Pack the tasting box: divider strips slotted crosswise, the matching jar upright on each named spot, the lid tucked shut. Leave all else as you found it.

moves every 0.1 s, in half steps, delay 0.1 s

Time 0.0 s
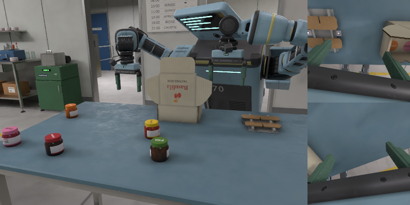C517 R466563523500600499412500548110e467501600 L569549475500600501412500548110e642508455

hold
R500496500 L500496500e497506497
R500484500e504482501 L500484500e490516491
R500468500e506464502 L500468500e487514488
R500454500e508452502 L502456501499500502500e486502492
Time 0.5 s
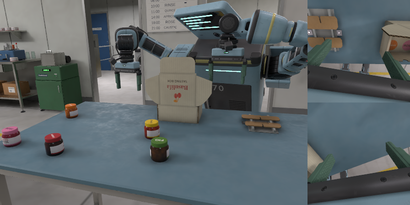C517 R466560523500600499412500548110e468499600 L569547475500600501412500548110e641509455

R500446500498500501500e510448503 L502446501e487490496
R500446500e510450503 L500448500e487484501
R500452500e508454502 L500454500e489478503
R500462500e504458499 L500462500498500499500e493476502
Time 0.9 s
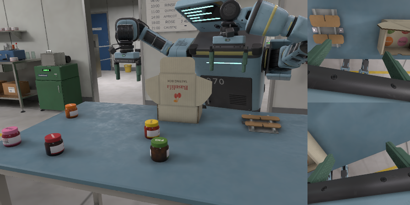C517 R466548523499600498412500548110e470486601 L569534476500600500412500548110e638506454

R500462500e504456499 L500460500e494474505
R500458500e506452500 L499460502e496472505
R501456502e508450500 L500456500e496470507
R499460502e506452500 L500460500e498470508
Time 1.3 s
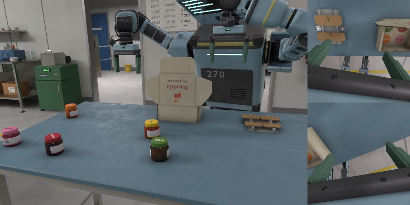C517 R466539523499600498412500548110e471476601 L569525476500600499412500548110e637500455

R500460500e506452500 L502460501e500470508
R500462500e507450498 L500462500e499470510
R500468500e507450496 L498468499e501474513
R499482498e507456492 L499480498502498499500e501482511
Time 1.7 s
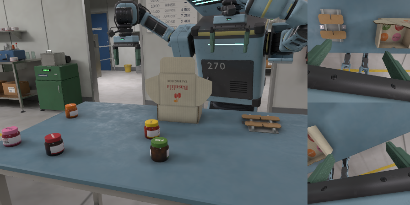C517 R466531523499600498412500548110e472468601 L569518476500600499412500548110e637495457

R499498498502500499500e503478490 L499498498e498500506
R500506500e498498493 L499508498502500499500e498512499
hold
R500494500 L500492500
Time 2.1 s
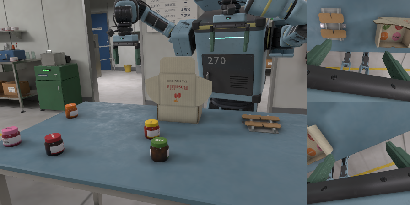C517 R466531523500600499412500548110e473463599 L569518475501600501412500548110e636495458

hold
hold
B499498501
B497494503
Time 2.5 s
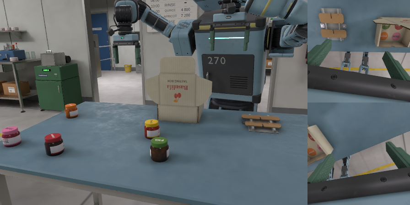C517 R466531523500600499412500548110e473463600 L569517475500600501412500548110e636494458

B494489506
B491483509
B489478512
B487474514
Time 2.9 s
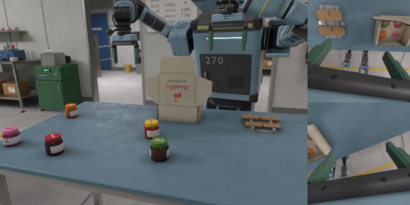C517 R464530525500600499411500546110e470463601 L568517479500600501411500546110e636494463

B485471515
B483468517
B482466519
B481464520
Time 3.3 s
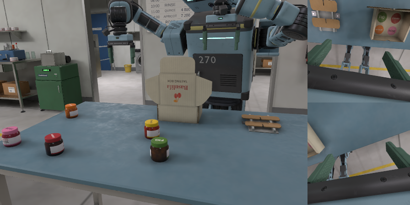C517 R457530531500600499409500541110e458463608 L564517492500600501409500541110e632494480

B481463520
B481462520
B481463520
L500500500 B481464519
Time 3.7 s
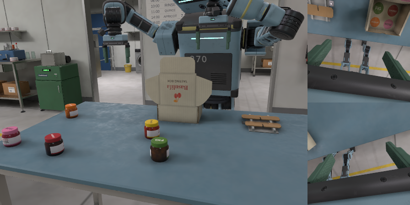C517 R450530537500600499406500535110e447463614 L559517504500600501407500536110e628494496

B482466518
B484469516
B486473515
B488477513
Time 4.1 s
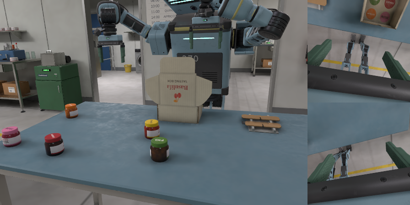C517 R443530543500600499405500530110e436463619 L554517515500600501405500531110e623494510

B490481511
B492485508
B495490505
hold
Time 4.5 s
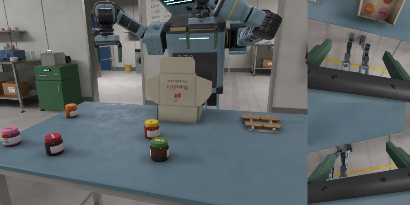C517 R440530545500600499404500528110e431463621 L551517520500600501404500528110e621494517

hold
hold
hold
hold
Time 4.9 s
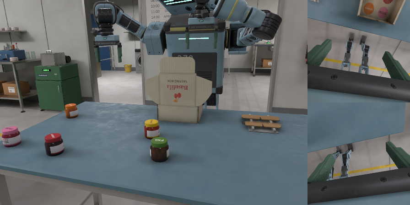C517 R441530544500600499404500528110e431463621 L552517520500600501404500528110e621494517

hold
hold
hold
hold
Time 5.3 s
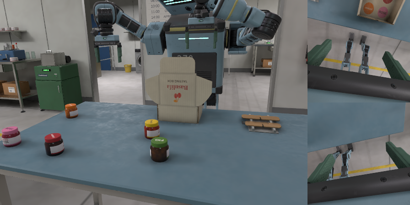C517 R440530545500600499404500528110e431463621 L551517520500600501404500528110e621494517

hold
R497498503499502498500
R494496505497506497500
R490494507495508496500e496500520
R489492509493510494500e495500524
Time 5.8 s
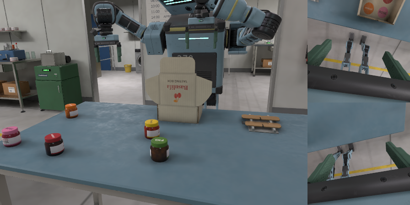C517 R439530545501600497405502531110e430463623 L551517520500600501404500528110e621494517

R488492511492512491500e494504529
R486492513490514491500e491508537
R485492515491514489500e489514538
R485490515489516486500e488514540
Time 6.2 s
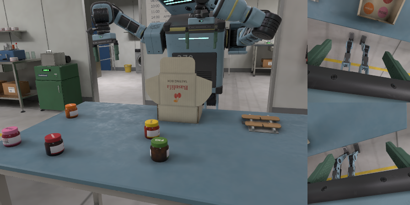C517 R437528547506599491408509538110e429464629 L551517520500600501404500528110e621494517

R487492515488518484500e489518545
R490492514486518483500e489522547
R492494514485520481500e487530546
R493492510483520479500e488532549
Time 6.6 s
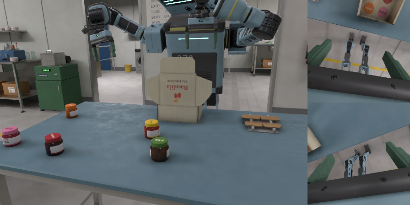C517 R434526551517596480416525549110e426470641 L551517520500600501404500528110e621494517

R497496510484518475500e487538546
R503496505483518472500e487542544
R508494500481518472500
R516498496482516470500e486558535
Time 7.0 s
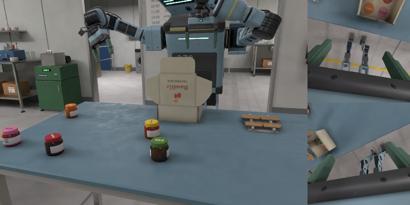C517 R433525553531588464431547555110e423479650 L551517520500600501404500528110e621494517

R521494492483514466500e488558528
R527492487481512463500e488562519
R535492481481510463500e488568513
R540486476483506464500e488568505
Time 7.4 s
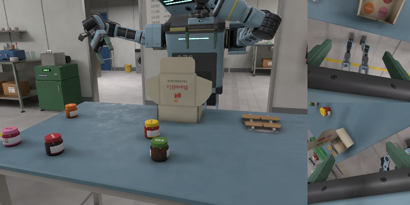C517 R438524551547572449452569553110e420493655 L551517520500600501404500528110e621494517

R545488474486502463500e488568490
R551488469486498463500e489568480
R553492468487494467500e489566472
R556496466489490472500e492562462
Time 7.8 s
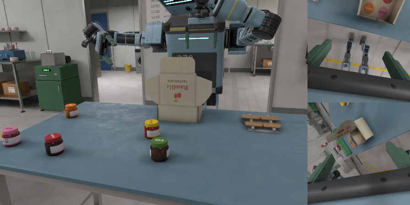C517 R448521545564551442473585545110e418507652 L551517520500600501404500528110e621494517

R560502465493486475500e494556450
R564508465493482479500e496548443
R568516466494478486500e499544439
R572520469495474490500e501536432
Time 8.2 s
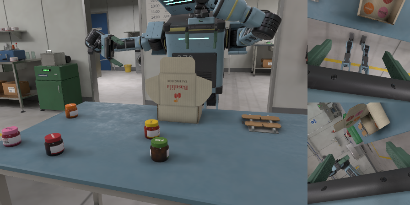C517 R462522537578535448484591538110e417518640 L551517520500600501404500528110e621494517

R573524471495472494500e504528428
R574524474496472499500e507518427
R574522476496472501500e509508428
R575522480497472503500e510500428
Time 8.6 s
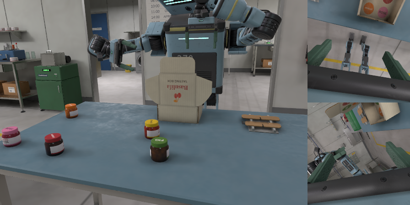C517 R477527531588531464480593531110e418523624 L551517520500600501404500528110e621494517

R573520484496472507500e512494429
R570518487495472509500e514488431
R565518492497472510500e515482435
R558516494497474512500e517476440
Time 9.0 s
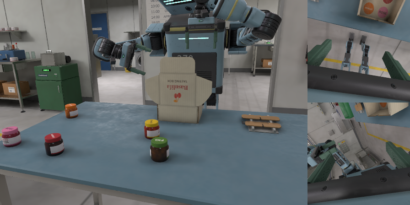C517 R493532528592535483469592523110e421520609 L551517520500600501404500528110e621494517

R553518497497478512500e518474445
R547518497498480514500e518472451
R542518500498480514500e518472453
R535512500496482513500e518470459
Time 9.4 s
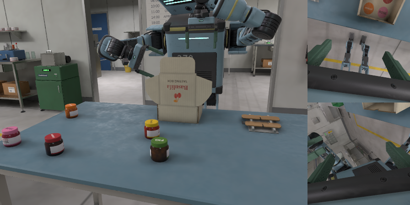C517 R504535527590544497457589515110e425514598 L551517520500600501404500528110e621494517

R529516502499484512500e516474465
R523512500499486512500e515472471
R518514501499488510500e514476475
R515508500497490510500e512478479
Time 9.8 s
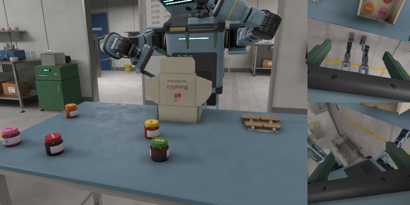C517 R510538527586550506449586509110e428510592 L551517520500600501404500528110e621494517

R510506501498492508500e511482484
R506506502500494506500e510486486
R504504501499496504500
R504504501499498504500
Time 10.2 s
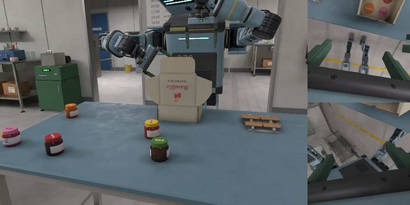C517 R512540527582556511443582504110e431506589 L551517520500600501404500528110e621494517

R502502501499498502500
hold
hold
R525498493500500494460 L490502497506498514460e519502499
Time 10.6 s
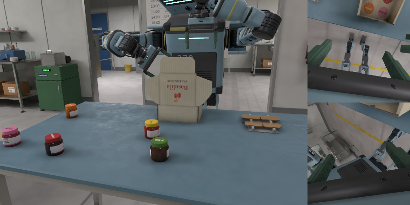C517 R513540527581557512443582503110e431506588 L551517520500600501404500528110e621494517

R557496483501498490460 L481506494513494529460e537502500
R586496475500494485460e540538449 L475508493517490540460e558508502
R600492473499494481460e550556444 L472504490522488552469e564528502
R586498477501496484460e547550451 L465500486530482563500
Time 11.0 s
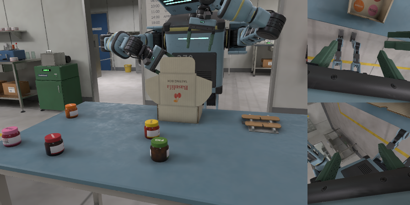C517 R526539524586550514450586501066e439513579 L547518519477597510406475522072e631497517

R561496482499498487471e534528468 L461490478535478573500
R531496492 L463480470538472576500
L471476463540468576500
L482468455545466574500
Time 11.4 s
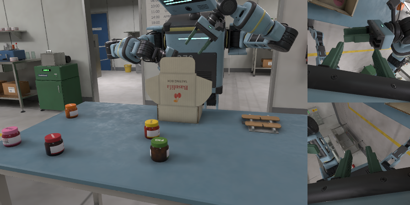C517 R537539521589543516456590501030e443517574 L539515513429567523430429494062e645516520

R498500499 L491466445548464572500
L502466434551462567500
L515468427554460564500e534580539
L523474421557458560500
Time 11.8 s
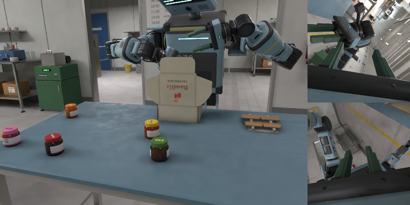C517 R537539521589543516456590501030e443517574 L538508501402516514479415452062e654535528

L531482415563456556500
L541492410567456551500
L546502405568456547500
L550514406569456543500
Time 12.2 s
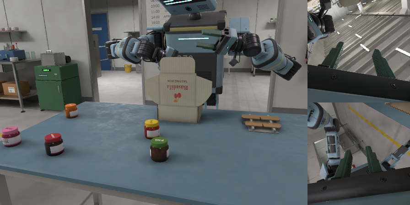C517 R537538521589543516456590501030e443517574 L546505483405478479530448420062e659544535

L553524409569456541500e541450502
L560536409570456537500
L564552410573454534500
L568564418575452530500
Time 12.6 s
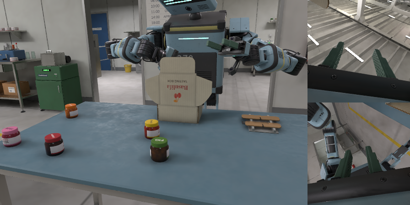C517 R537538521589543516456590501030e443516574 L556510465423474442561497421062e665536534

L569574426575454528500
L570580437576454524500
L569588449579454523500
L567590463579454521500
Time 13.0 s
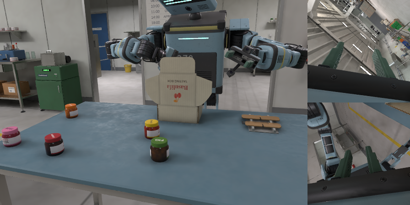C517 R537539521589543516456590501030e443517574 L574528448456507410579551466062e666528532

L566594473580454519500
L565594485580454517500
L561594499580456517500
L557590512580458517500
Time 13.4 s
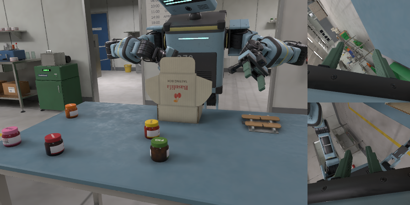C517 R537539521589543516456590501030e443517574 L588548444483555418571564528062e662526529

L552584523583460516500
L545574532583462516500
L537564538579464515500
L528548539569470514500
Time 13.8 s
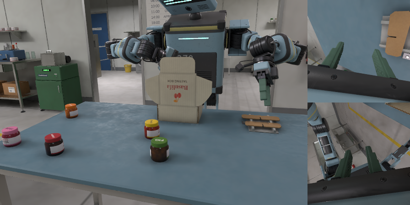C517 R537539521589543516456590501030e443517574 L599565449493591460548539579062e655525525

L521534535559478513500
L516524530549484510500e471492485
L512518524540486507500e474488488
L506508514522492504500
